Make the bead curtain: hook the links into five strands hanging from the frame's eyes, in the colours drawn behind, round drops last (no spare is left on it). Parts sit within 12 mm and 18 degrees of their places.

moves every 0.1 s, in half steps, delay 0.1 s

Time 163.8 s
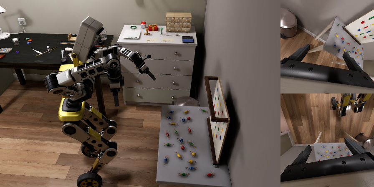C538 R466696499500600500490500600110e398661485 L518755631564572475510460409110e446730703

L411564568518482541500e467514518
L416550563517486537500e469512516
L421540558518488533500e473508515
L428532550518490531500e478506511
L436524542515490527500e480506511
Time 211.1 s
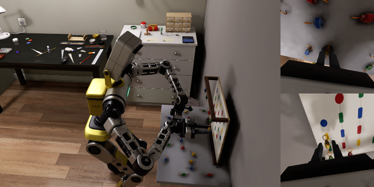C538 R589741486599500489511500599030e498741429 L550798554480598501496500400014e538723619

R451520503490492520500 L511444490497500475500
R449528499486488526500 L517440483496502469500
R454534495484486527500 L520446476496502467500
R455538494483484530500 L524448471497502464500e502460490
R456540496483482530500 L526446470497502464500e504458485
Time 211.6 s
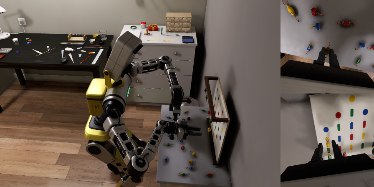C538 R577747485598518497500512599030e492736422 L553784551504600498495498400014e538714621

R456538496485480529500 L529446471497502464500
R458536495485480529500 L529446473497500464500
R458536495484480527500 L530444470497500464500
R458538495486478526500 L530444470496502462500
R460538494486476526500 L532444470498502461500
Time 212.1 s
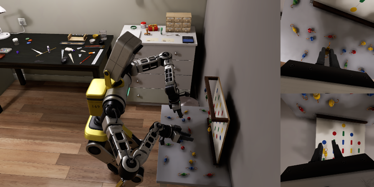C538 R565757484589544510478525594030e482728416 L561769543537593495493497400014e539705617

R460536494486476526500 L533444471498502463500
R460536494488476526500 L533444471497500464500
R460536494488474526500 L531442472497500464500
R460536494488474526500 L532442470498502463500
R460536494489474525500 L533442471498502461500
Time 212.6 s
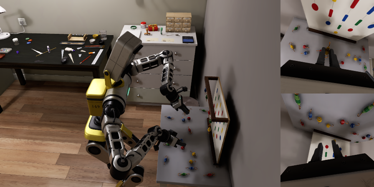C538 R554767483572566521450527582030e474722412 L570753535567574492491497400014e540698610

R458536495492472526500 L533440471498500461500
R460534494491470524500 L533440471498500463500
R459534493491470524500 L535440471498500463500
R461534492493470523500 L535440471498500463500e497478470
R462534494495470522500 L534444473497500466500e495478471
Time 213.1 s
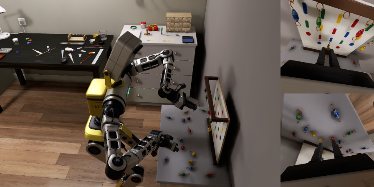C538 R543777481548582531426520564030e469720411 L579737527588546490490499401014e540693601

R462534494495470522500 L530450475497500470500
R466530494497470521500 L525462482498500477500
R471526494499472521500e512496501 L516474488499500483500
R476522496500480515500 L508486494500500491500
R486514498500486509500 L503494497
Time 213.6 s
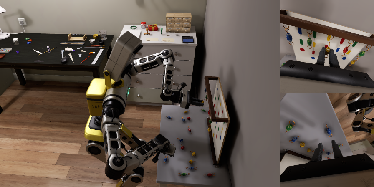C538 R533785479521590537409504540030e470720411 L586725521597523490490499401014e539689595

R492508497498492505500 L502498499501502497500
R497504499499496503500
L500500500500500500500
hold
R499500498
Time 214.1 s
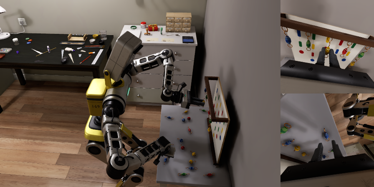C538 R531787479514591538406500534030e471720411 L587724521597521489489500401014e539689595

hold
hold
hold
R500506500 L506500499
R500512500 L513500499
R498524501 L519500498
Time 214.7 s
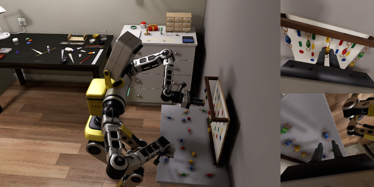C538 R531788479514591538406500534030e471720411 L587724520597521489489500401014e539689594

R498532501 L523500498
R500532500 L523502498
R500530500 L519506498
R500524500 L511508499
R500516500 L504510498
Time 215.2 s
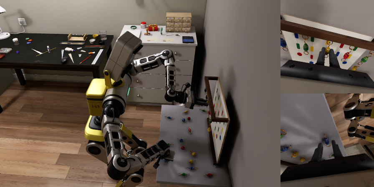C538 R531795479514591538406500534030e473722412 L593724520597521489489500401014e539690594

R500508500
R500504500 L500504500
R500502500
hold
R500500500500498500481 L500500500500500500516
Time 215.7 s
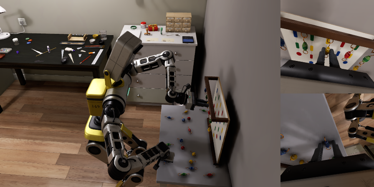C538 R531798479514591538406500534030e473723412 L593726520597521489489500401014e539691594

hold
hold
R500500500500502500496
hold
R500500500500500500495
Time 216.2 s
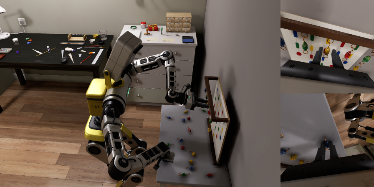C538 R531798479514591539406500533014e473723412 L593726520597521489489500401030e539691594

hold
hold
R500488500499498498500 L487500501498500501500
R502474499497494493500 L475502503495500503500
R505458502494488487500 L468508506486500509500
R511450504493484481500 L468516506480502514500
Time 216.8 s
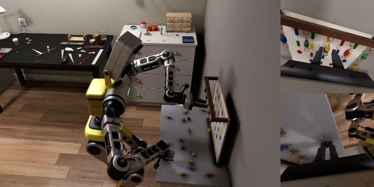C538 R531794479516591537405504530014e472722412 L590726520597522489489497401030e539691595

R515456508490482478500 L476524509474502516500
R522466514488478475500 L485530509469500519500
R525472517487476473500 L492534510468498521500
R527472516486478474500 L491534509470500521500
R527472516484478474500 L491534509470498521500
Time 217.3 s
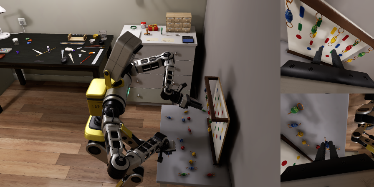C538 R537784482530590532404528510014e472720411 L585734523592534481492469405030e541697602

R529472515484478474500 L491532509471498522500
R529472515484478474500 L493532508472498524500
R529472515482478475500e525492506 L493532508472496524500
R529472515480478476500 L493532510472494524500
R531472514480478476500 L493532510472494524500
